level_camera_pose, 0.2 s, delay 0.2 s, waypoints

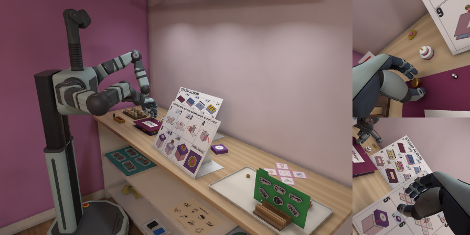R -145 453 1351, 21 94 27, 58 -34 74, 25, tips 13 21 104, 18 58 105, 3 58 105, -10 58 102. L -165 641 1782, 1 100 0, -36 0 -93, 29, tips 12 -19 104, 20 -60 105, 5 -60 105, -8 -34 56. Base. Camera 690, 0 34 94, 100 0 0
R464613588521594527558466574025t500500500i500500500m500500500r500500500 L459660695501600500464500407029t500500500i500500500m500500500r500500500 B500500500

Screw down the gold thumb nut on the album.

R464613588521594527559466574026t500501500i500501500r500499500 L459660695501600500506500400029i499499500r501500500 B500499500
